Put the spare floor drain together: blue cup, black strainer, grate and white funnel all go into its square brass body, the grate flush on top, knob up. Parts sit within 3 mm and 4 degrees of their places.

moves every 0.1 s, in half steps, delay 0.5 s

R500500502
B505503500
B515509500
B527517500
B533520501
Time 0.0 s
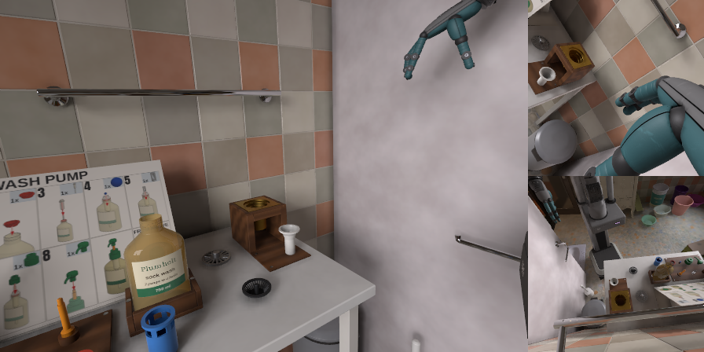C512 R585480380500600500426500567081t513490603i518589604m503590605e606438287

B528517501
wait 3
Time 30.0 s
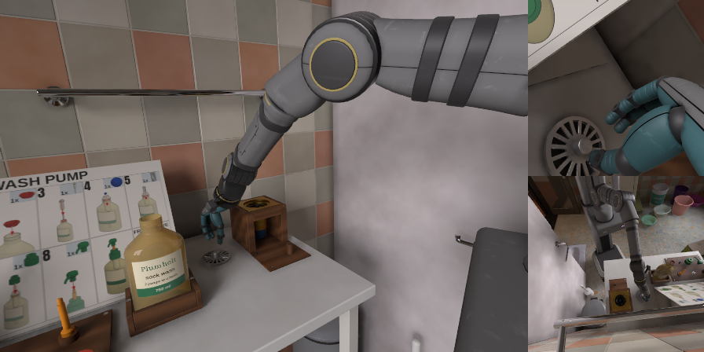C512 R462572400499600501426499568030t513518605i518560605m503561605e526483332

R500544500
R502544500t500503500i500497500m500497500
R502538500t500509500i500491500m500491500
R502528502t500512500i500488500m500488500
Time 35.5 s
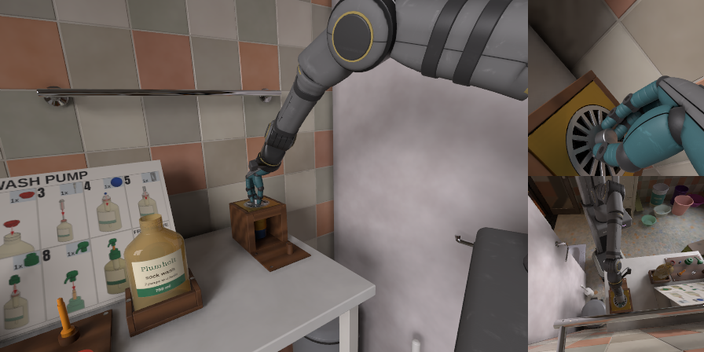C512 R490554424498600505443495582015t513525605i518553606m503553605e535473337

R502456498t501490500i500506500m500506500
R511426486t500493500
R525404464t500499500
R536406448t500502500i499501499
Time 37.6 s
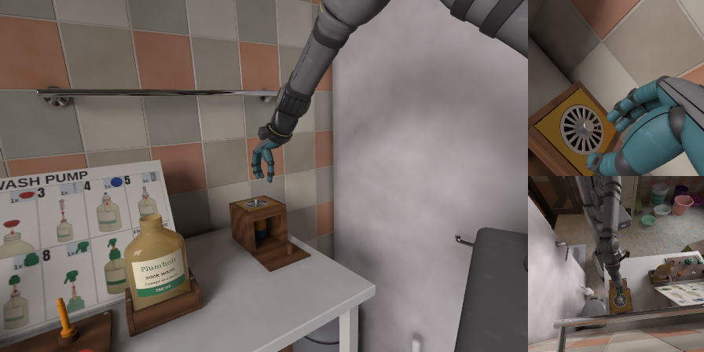C512 R497535414498600504443495582036t513515604i517564605m503563606e541456326

done
